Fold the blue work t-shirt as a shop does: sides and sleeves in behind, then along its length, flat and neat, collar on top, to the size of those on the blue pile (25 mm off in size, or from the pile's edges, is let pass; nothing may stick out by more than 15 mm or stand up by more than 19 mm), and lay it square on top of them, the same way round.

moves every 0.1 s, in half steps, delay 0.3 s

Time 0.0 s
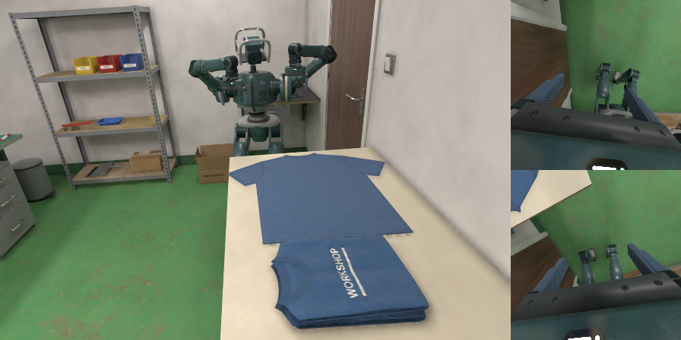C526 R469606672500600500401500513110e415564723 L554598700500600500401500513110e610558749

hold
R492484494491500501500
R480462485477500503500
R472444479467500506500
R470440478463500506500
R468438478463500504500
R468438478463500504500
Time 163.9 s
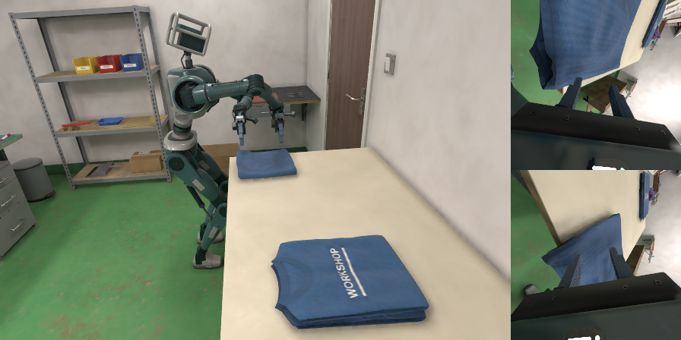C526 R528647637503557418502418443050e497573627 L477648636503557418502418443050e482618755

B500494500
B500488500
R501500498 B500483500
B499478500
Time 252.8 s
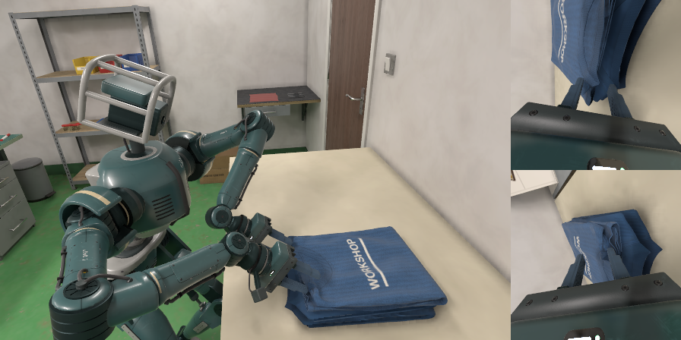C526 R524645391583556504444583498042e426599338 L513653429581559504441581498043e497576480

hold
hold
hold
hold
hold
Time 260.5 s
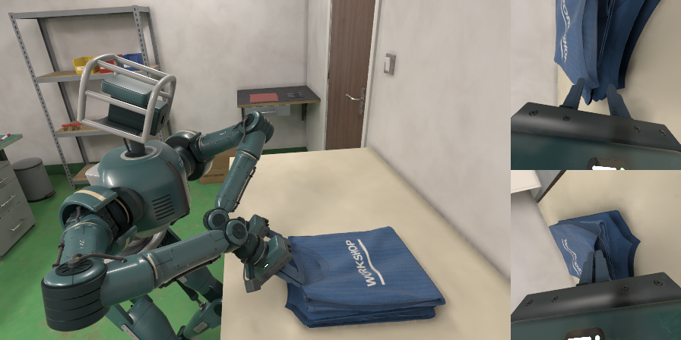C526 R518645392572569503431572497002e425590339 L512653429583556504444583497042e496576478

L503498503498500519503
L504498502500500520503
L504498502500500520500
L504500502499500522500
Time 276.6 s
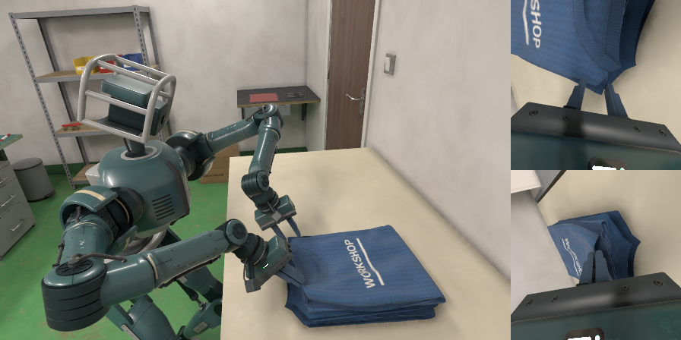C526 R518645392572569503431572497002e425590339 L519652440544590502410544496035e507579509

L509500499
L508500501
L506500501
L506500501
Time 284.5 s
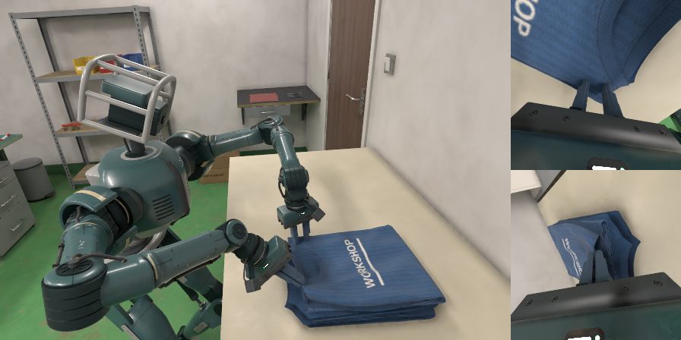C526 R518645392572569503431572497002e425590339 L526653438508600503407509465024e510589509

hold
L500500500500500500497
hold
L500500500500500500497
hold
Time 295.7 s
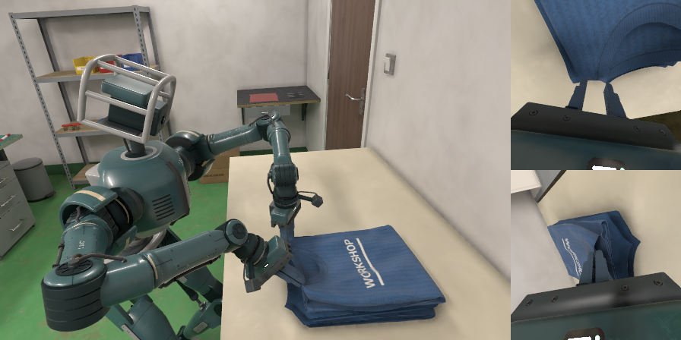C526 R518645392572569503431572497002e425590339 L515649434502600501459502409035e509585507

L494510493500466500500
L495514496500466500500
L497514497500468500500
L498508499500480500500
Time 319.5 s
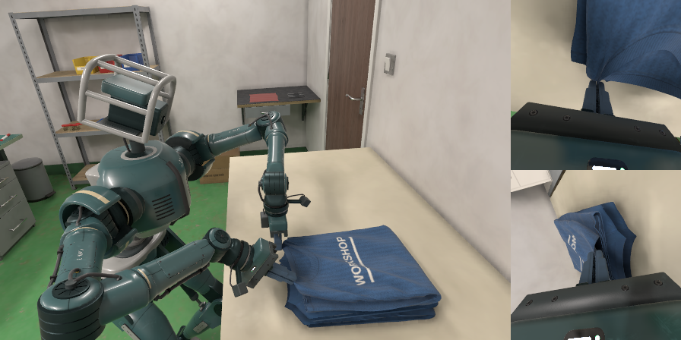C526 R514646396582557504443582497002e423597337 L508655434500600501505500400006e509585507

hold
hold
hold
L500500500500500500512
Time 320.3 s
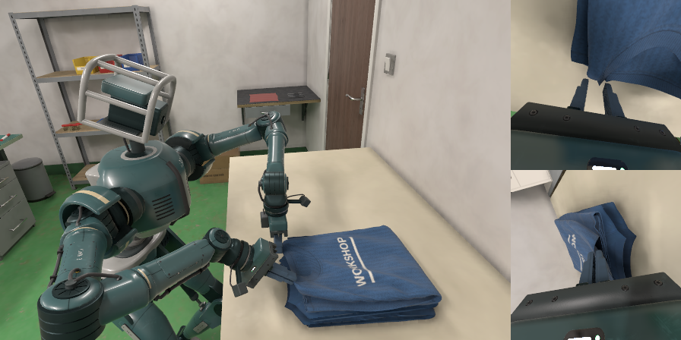C526 R514646396582557504443582497002e423597337 L508655434500600501505501400032e509585507

L498500499
L496498500500500500507
hold
L496498500500500500504
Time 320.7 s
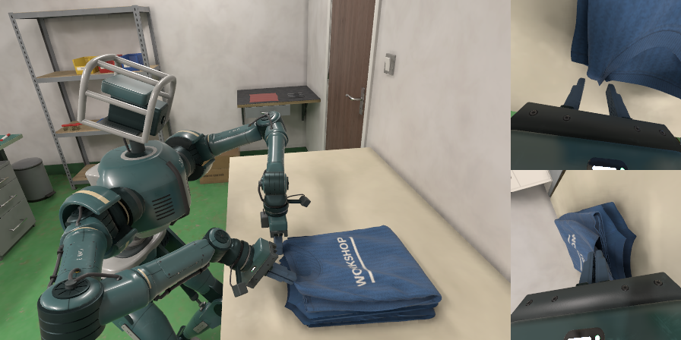C526 R514646396582557504443582497002e423597337 L508655434500600501505501400043e509585507

L493496501
L487490501500500500503
L484486502
L481484503500500500503
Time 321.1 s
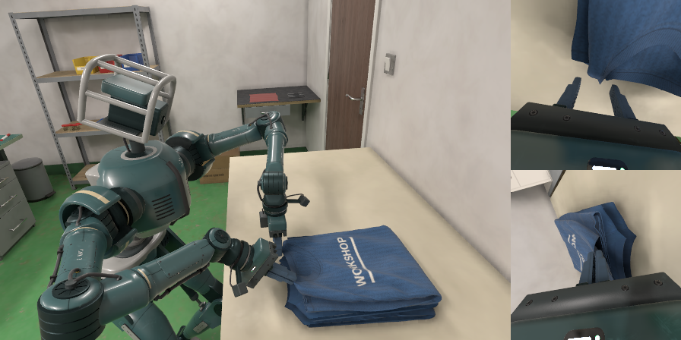C526 R514646396582557504443582497002e423597337 L507655434500600501505501400054e509585507

L481484503
L484486502
L488490502
hold
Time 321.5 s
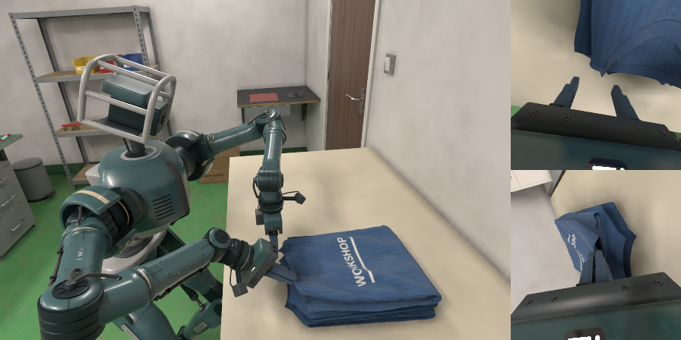C526 R514646396582557504443582497002e423597337 L504652434500600500505500400060e508583507

hold
hold
R500500496
R499500493e496494500
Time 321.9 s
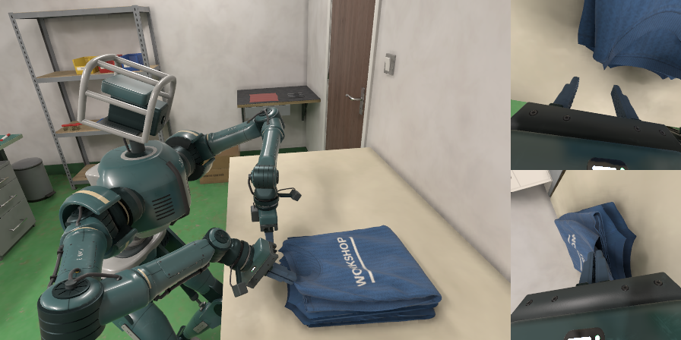C526 R514646396582557504443582497002e423597337 L502650434500600500505500400060e508581507

R499500491
R499500491501500498500
R500500489
R498502488
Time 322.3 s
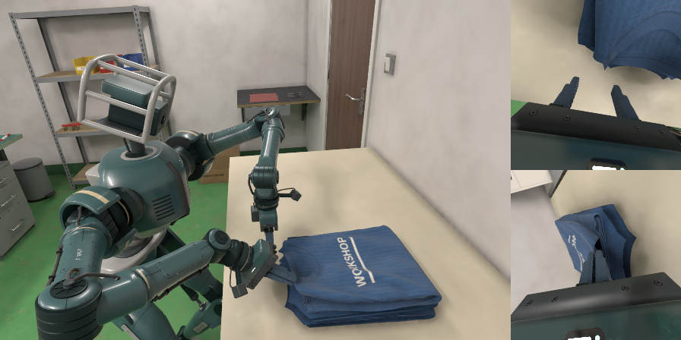C526 R514646395582557503443582497002e422597336 L502650434500600500505500400060e508582507

R499502491
R499504493499500497500
R500506496
R500508496
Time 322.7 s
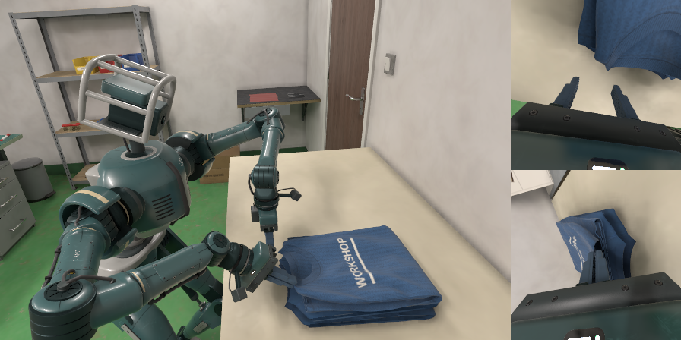C526 R513647392582556504444583498002e420597336 L502650434500600500505500400060e508582507

R501510498501500498500
R500512500
R498512499500500496500
R498510499
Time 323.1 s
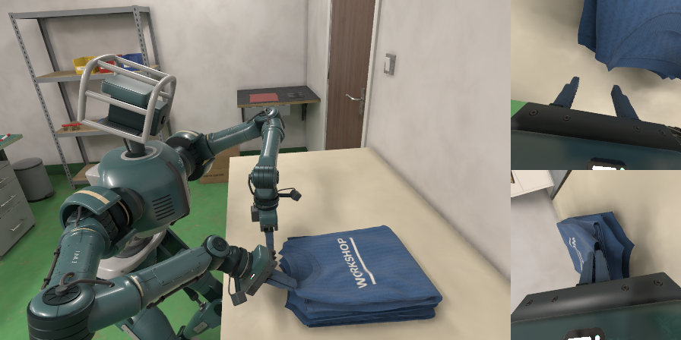C526 R513648391583555504445583497002e419598335 L502650434500600500505500400060e508582507

R499512497
R500512500501500498500
hold
hold
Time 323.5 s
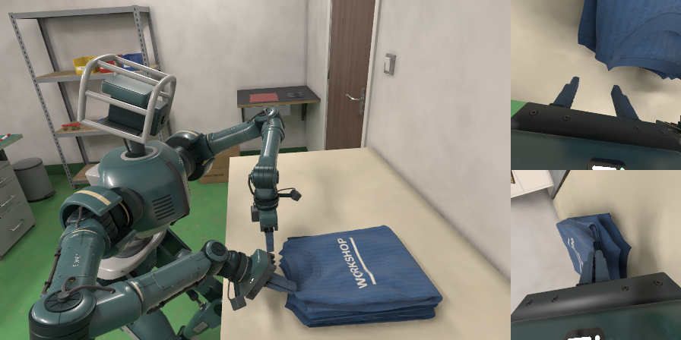C526 R513650391584554504447584497002e419601335 L502650434500600500505500400060e508582507

hold
L507502494500500500496
L515502489500500500491
L519504486
L518504488500500500496
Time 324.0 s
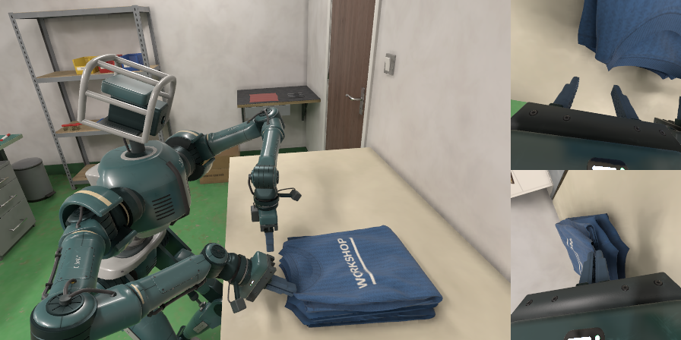C526 R513652391585553504447585498002e419602335 L502650434500600500505500400060e508582507

L518502488e498498488
L516502487500500500495
L517502486
L518504488
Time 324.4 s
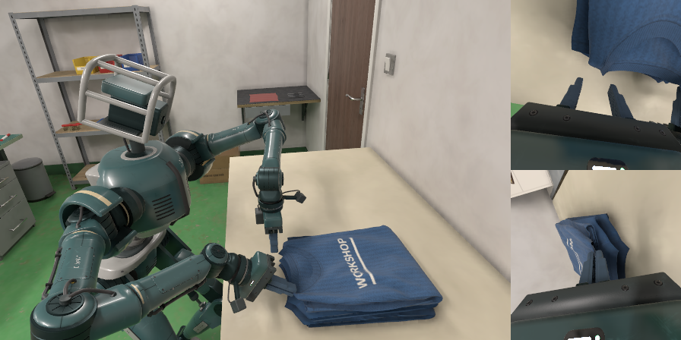C526 R513652391585553504447585498002e419602335 L505651432500600501505501400047e508583505

L512502492
hold
hold
hold
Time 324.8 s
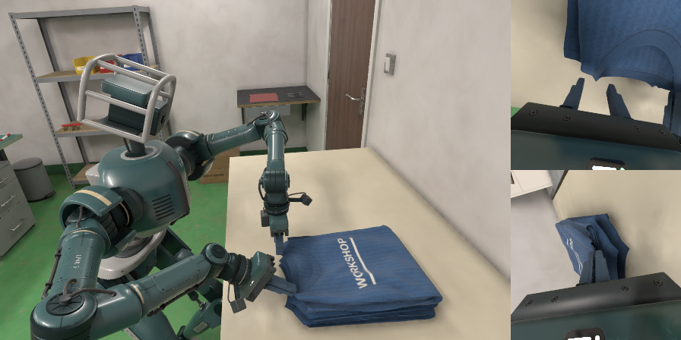C526 R513652391585553504447585498002e419602335 L509652430500600501505501400042e508583503

L500508500
L502514501
L502518501
L500518500
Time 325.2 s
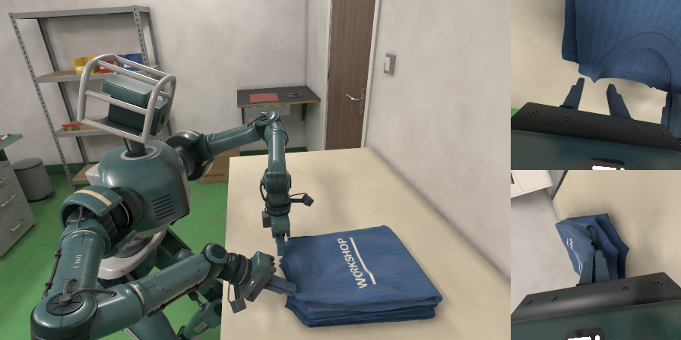C526 R513652391585553504447585498002e419602335 L509652429500600501505501400042e508583502

L500514500
L500512500
L500510500
L500510500
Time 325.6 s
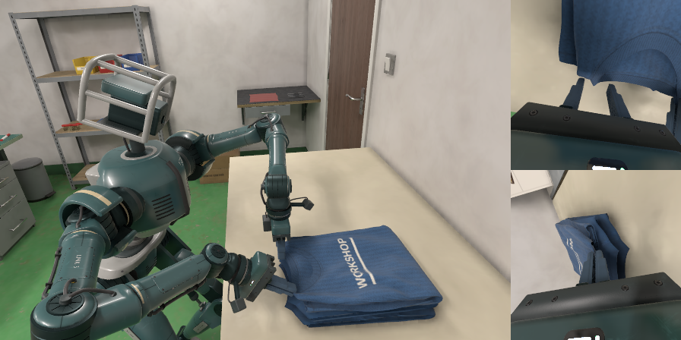C526 R513652391585553504447585498002e419602335 L509655429500600501505501400042e508585502

hold
hold
L500500500498500499493
hold
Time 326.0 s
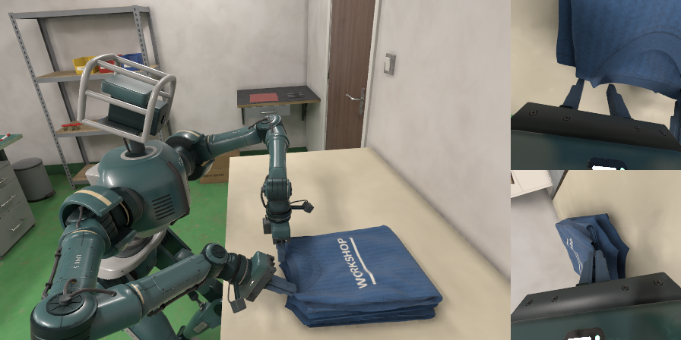C526 R513652391585553504447585498002e419602335 L510657429500600501505501400042e509586502

L500500500500500500500
hold
hold
hold
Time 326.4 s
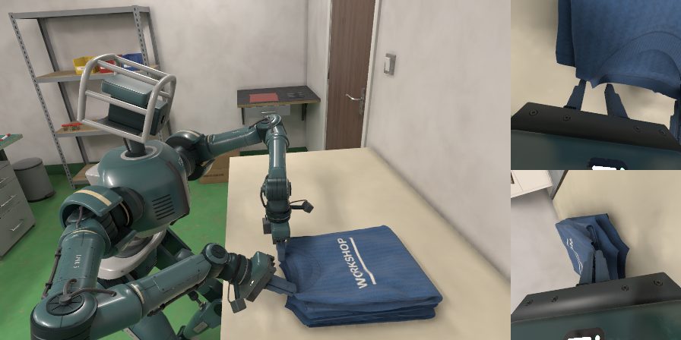C526 R513652391585553504447585498002e419602335 L510657429501600500505500400035e509586502

L500500500500500500496
hold
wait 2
L500500500500500500494
hold
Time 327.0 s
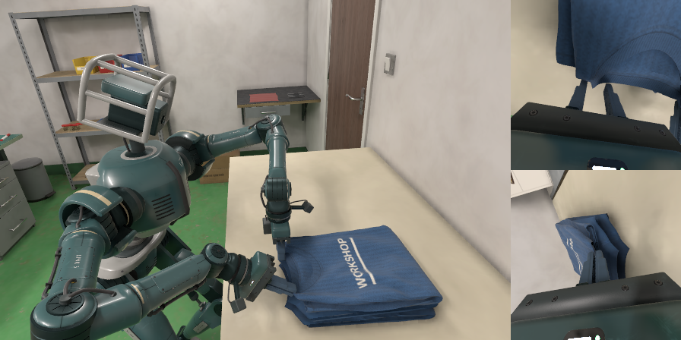C526 R513652391585553504447585498002e419602335 L510657429500600500505500400031e509586502

hold
hold
L500500500500500500495
hold
hold
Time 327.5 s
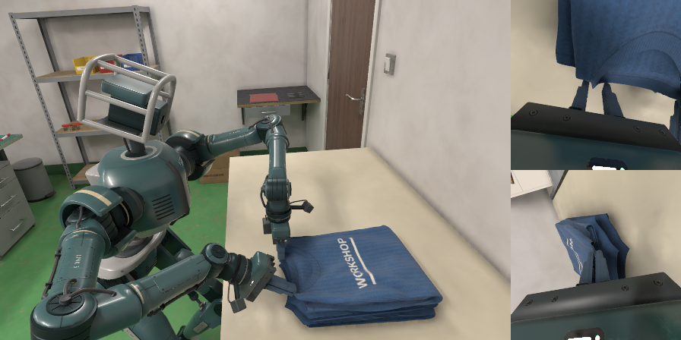C526 R513652391585553504447585498002e419602335 L510657429500600500505500400025e509586502

hold
L500502500500500500494
hold
hold
L500500500
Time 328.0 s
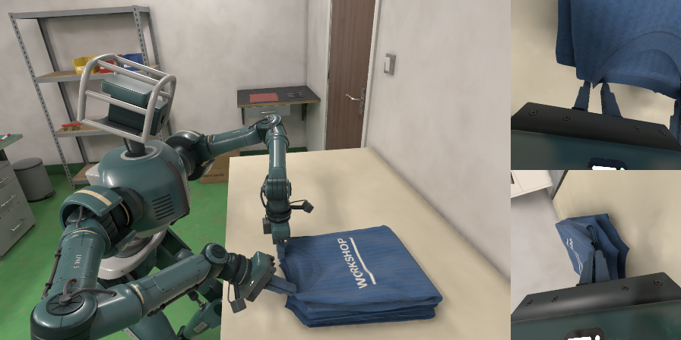C526 R513652391585553504447585498002e419602335 L510657429500600500505500400020e509586502

L500500500500500500496
hold
hold
hold
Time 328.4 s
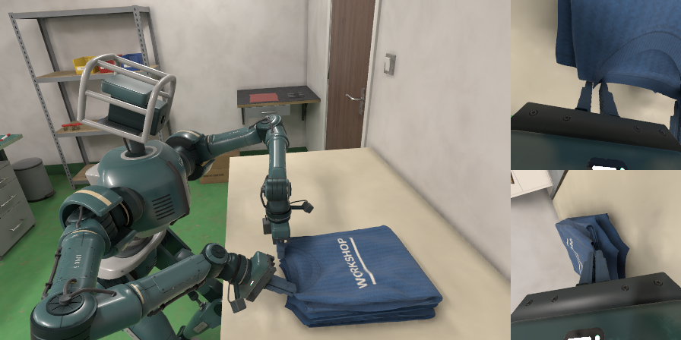C526 R513652391585553504447585498002e419602335 L510657429500600500505500400011e509586502

L500500500500500500497
L500500500500500500497
hold
hold
L500500500500500500495
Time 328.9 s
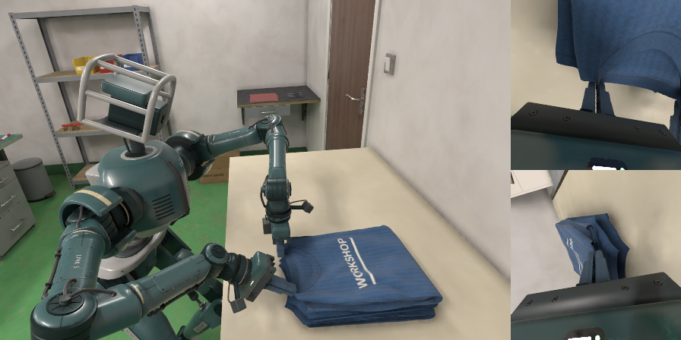C526 R513652391585553504447585498002e419602335 L509657429500600500504500400005e509586502

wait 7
L501496498
L500492496
L501494494
L501498492
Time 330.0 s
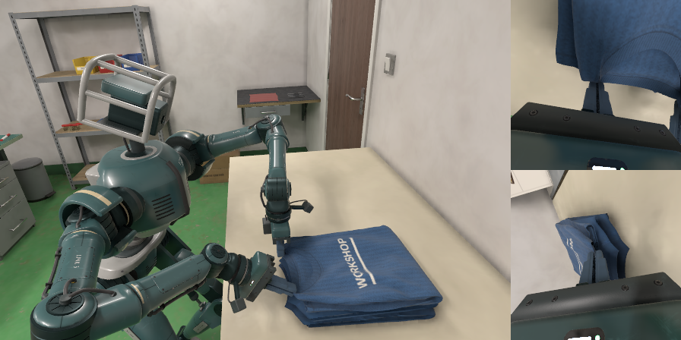C526 R513652391585553504447585498002e419602335 L510657429500600500505500400002e509586502

L502500490
L501500487
L501500487
L502500490
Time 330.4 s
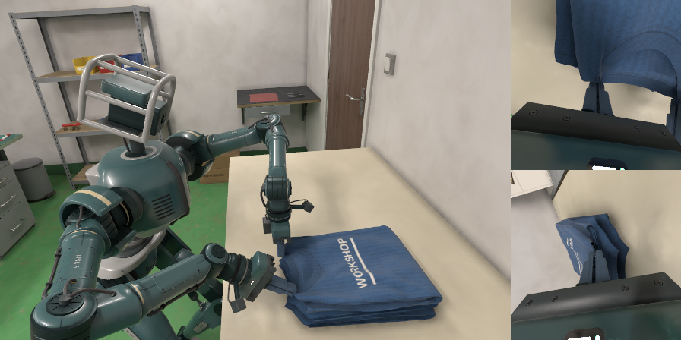C526 R513652391585553504447585498002e419602335 L510656428500600500504500400002e509586501

L502500490
L502500490
L500500489
L502500490500500500510
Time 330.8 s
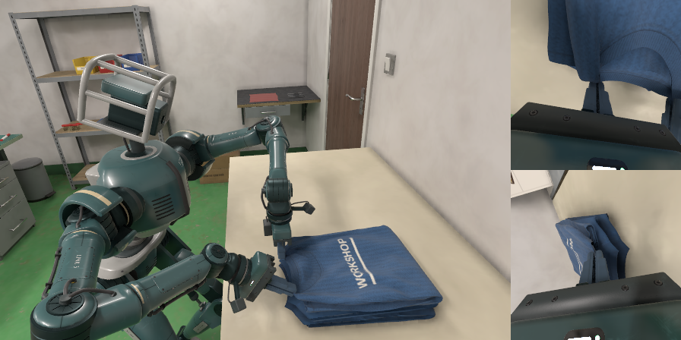C526 R513652391585553504447585498002e419602335 L510656426500600500504500400002e508586499

L501500494500500500506
L501500498500500500508
L500500500
hold
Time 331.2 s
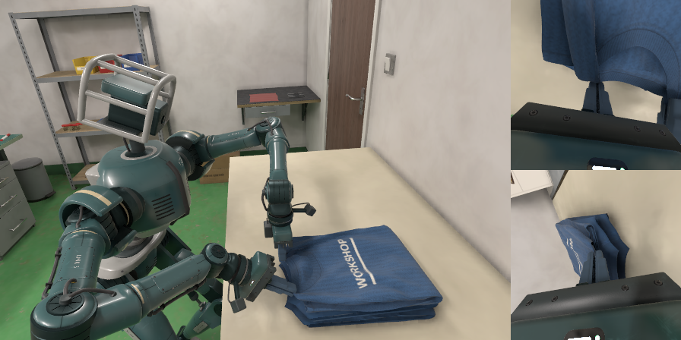C526 R513652391585553504447585498002e419602335 L510656424500600500504500400004e508587497

hold
L500500500500500500506
hold
L498500499500500500504
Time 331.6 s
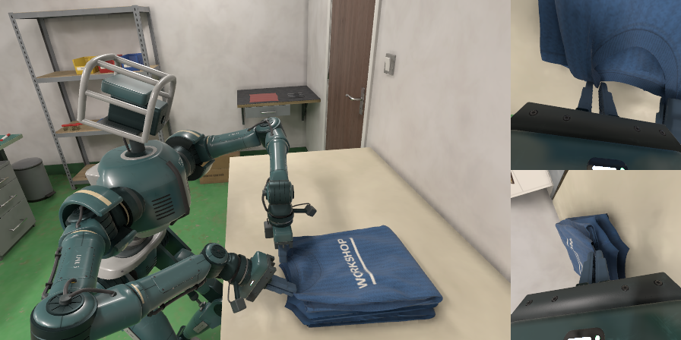C526 R513652391585553504447585498002e419602335 L510656423500600500504500400012e508587497

L491498501
L484496502500500500504
L480494502
L481494505500500500505
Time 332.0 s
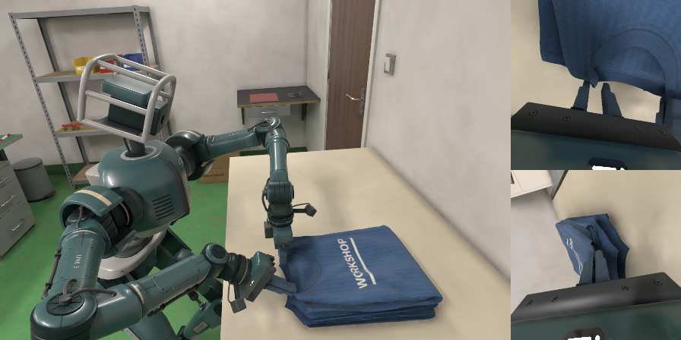C526 R513652391585553504447585498002e419602335 L510656423500600500504500400022e508587496

L486490512
L493488521500500500505
L498486525
L500486526500500500506
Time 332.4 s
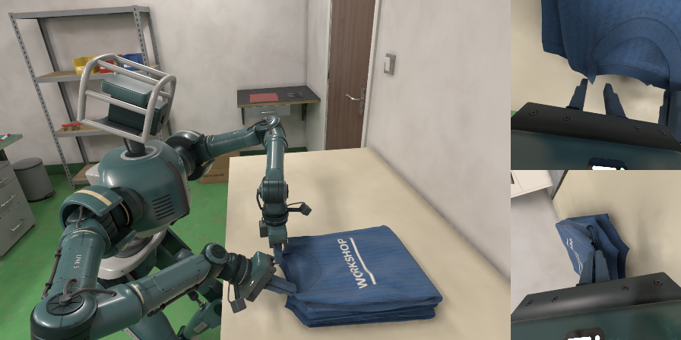C526 R513652391585553504447585498002e419602335 L507655424500600500504500400031e508586497

L498486525
L498488525
L498492514
hold
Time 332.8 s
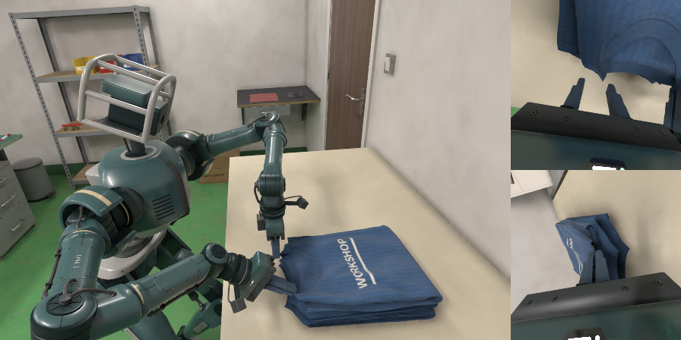C526 R513652391585553504447585498002e419602335 L506652428501600500504500400042e508584502

L500500500
hold
R500500500 L502500501500500500491
L510500507e498494506
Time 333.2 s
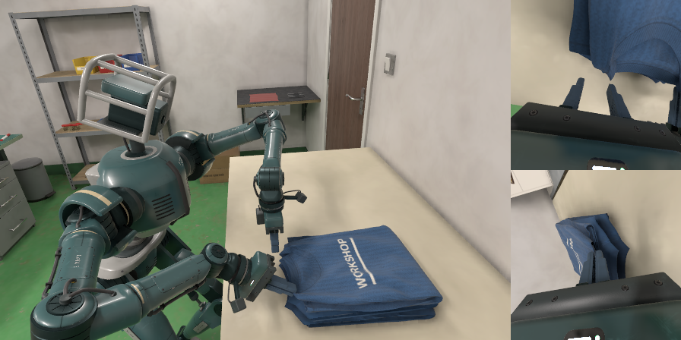C526 R513652391585553504447585498002e419602335 L505651432500600500504500400042e508583505

L522498514500500500484
L530498517
L528500516
L519508510
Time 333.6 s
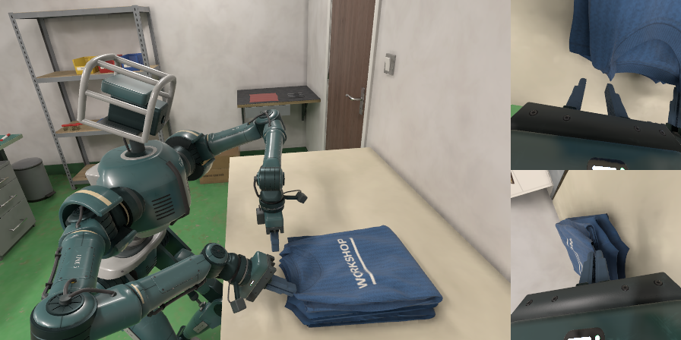C526 R513652391585553504447585498002e419602335 L506651432500600500504500400033e508582506

L511514505
L504516502
L502514501
L500512500
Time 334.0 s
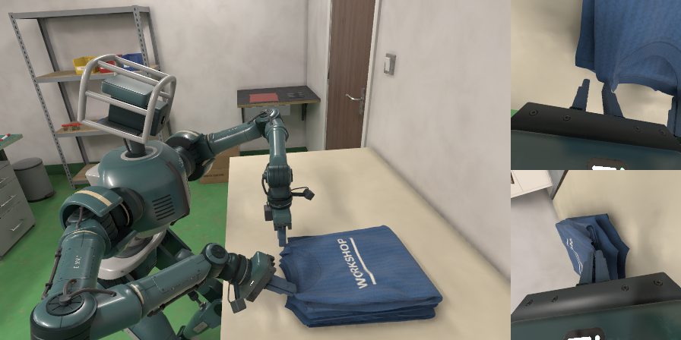C526 R513652391585553504447585498002e419602335 L511651435500600500504500400024e509583509

L500512500
L500512500
L500512500
L500512500
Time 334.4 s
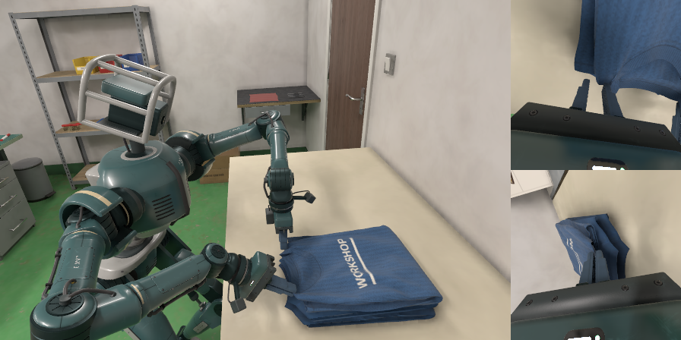C526 R513652391585553504447585498002e419602335 L512654436501600500504500400024e509585509

L500510500
L500506500
hold
L500502500
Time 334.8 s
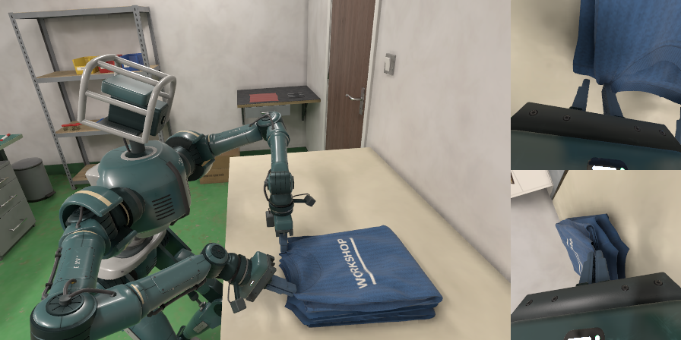C526 R513652391585553504447585498002e419602335 L512657436501600500504500400024e509586509

hold
hold
hold
L500500500502500501496
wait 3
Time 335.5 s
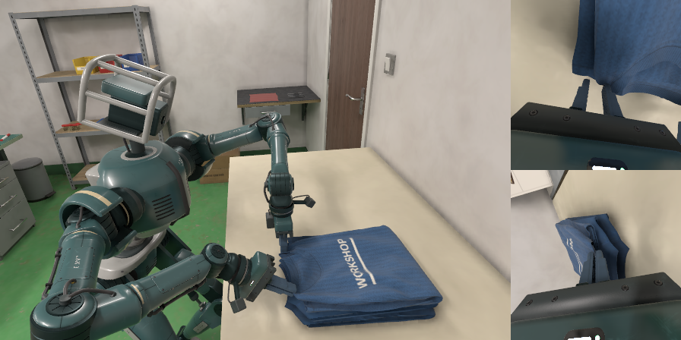C526 R513652391585553504447585498002e419602335 L512657436501600500504500400024e510586508

L500502500500500500496
hold
L501500498500500500496
hold
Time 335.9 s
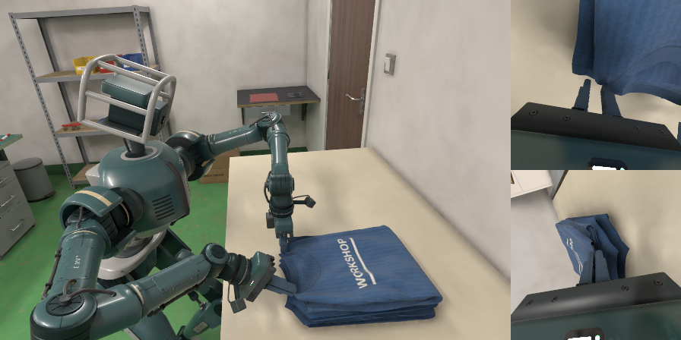C526 R513652391585553504447585498002e419602335 L512657435500600501504501400017e509586508

L500500500500500500497
hold
L500502500500500500497
hold
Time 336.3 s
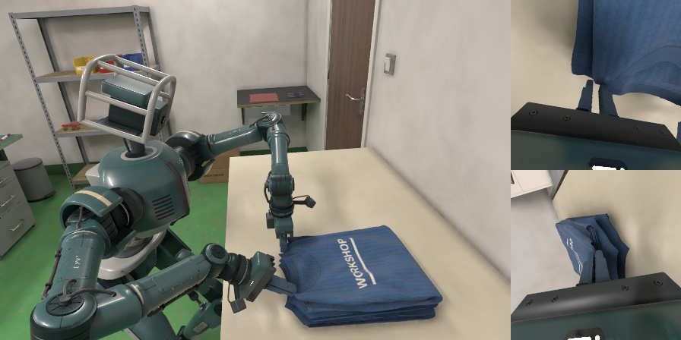C526 R513652391585553504447585498002e419602335 L512657435500600501504500400009e509586508

L503500499500500500504
hold
L500500500500500500495
hold
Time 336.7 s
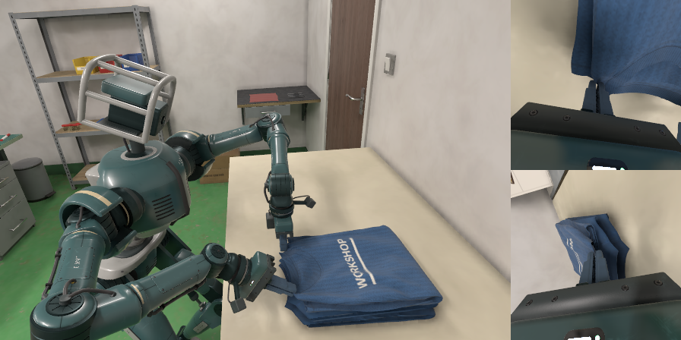C526 R513652391585553504447585498002e419602335 L512657435500600500504500400004e510586508

hold
hold
hold
hold
